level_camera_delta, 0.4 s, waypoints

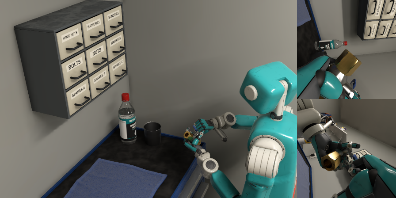R 141 770 1184, -85 49 -19, -33 -79 -52, 30, tips 7 -13 79, 14 28 42, 3 27 42, -7 25 39, -14 25 36. L 131 736 1165, 13 -73 67, 84 -27 -46, 36, tips -4 13 76, 14 -39 83, 3 -26 63, -5 -17 58, -12 -20 56. Camera 945, -2 46 89, 100 4 0

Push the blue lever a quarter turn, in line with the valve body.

R489486496522483503499t500500500i500500500m501499501r500500500l501500500 L500500500500500500485t496498499i500504499m500504493r502504490l503502496
